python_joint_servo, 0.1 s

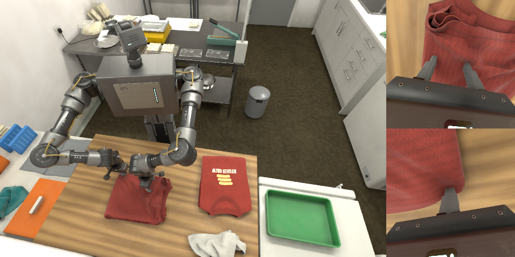R joints 77 24 -123 122 -62 -30 15, 331 -190 20, 0 0 -100, -20 -98 0, 0. L joints 77 -4 -113 89 -68 -12 82, 412 -9 33, -1 1 -100, 98 -20 -1, 61. Torso joints 899. Base. Camera 864 252 1143, -61 0 -79, 4 100 -3
right.servo_j([1.336, 0.420, -2.147, 2.126, -1.080, -0.521, 0.262])
right.gripper.move(0.000)
left.servo_j([1.349, -0.078, -1.978, 1.556, -1.185, -0.208, 1.434])
left.gripper.move(0.061)
torso.move(0.899)
base.move(0.000, 0.000, 0.000)

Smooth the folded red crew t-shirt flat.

right.servo_j([1.331, 0.421, -2.148, 2.117, -1.075, -0.519, 0.251])
left.servo_j([1.341, -0.064, -1.984, 1.556, -1.175, -0.216, 1.420])
